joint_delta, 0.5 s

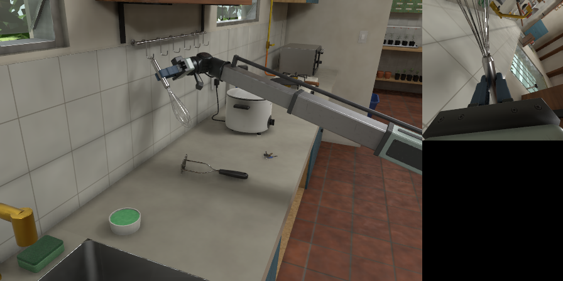R joints 53 104 293 275 81 -79 -43, 873 -743 379, 91 40 -11, -29 80 52, 19. Camera 1168 438 627, -36 -85 -38, -93 38 3

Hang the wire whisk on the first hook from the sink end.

R498481503504558547275481
